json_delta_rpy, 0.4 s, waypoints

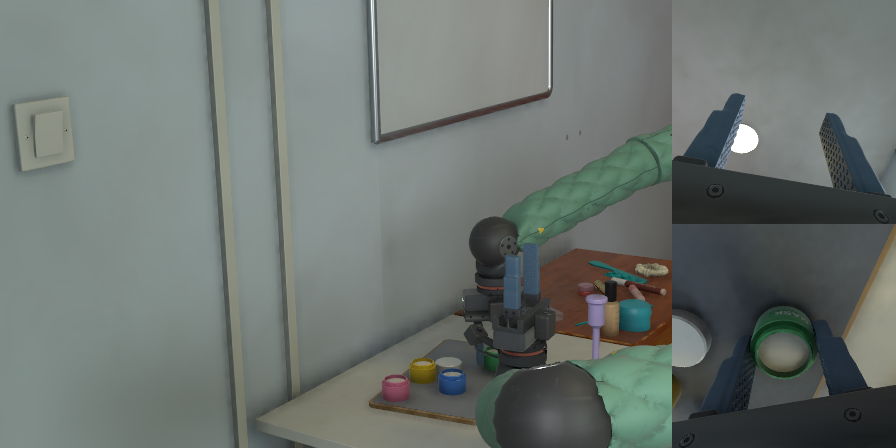R 807 113 34, 0 0 -100, -73 -68 0, 45. L 591 360 304, 0 0 100, -21 98 0, 60. Camera -227 1612 717, 67 -71 -23, -74 -68 -4

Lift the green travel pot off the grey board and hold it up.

{"right": {"position": {"x": -23.8, "y": 26.5, "z": 151.7}, "rotation": {"roll": 0.0, "pitch": -0.5, "yaw": -7.7}, "grip": 0.38}, "left": {"position": {"x": -0.3, "y": 0.0, "z": 0.2}}}
